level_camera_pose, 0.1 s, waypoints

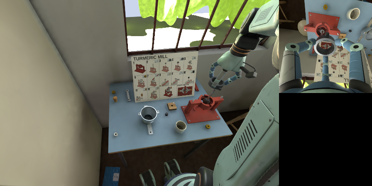R 368 400 406, -1 100 1, -97 -1 24, 60, tips 0 -37 146, 31 18 146, -35 20 147. Base. Camera 676, 0 77 64, 100 0 0
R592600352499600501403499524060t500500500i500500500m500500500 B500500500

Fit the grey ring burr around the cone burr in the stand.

R595606352500600500402500518045t500518494i479487492m524485491
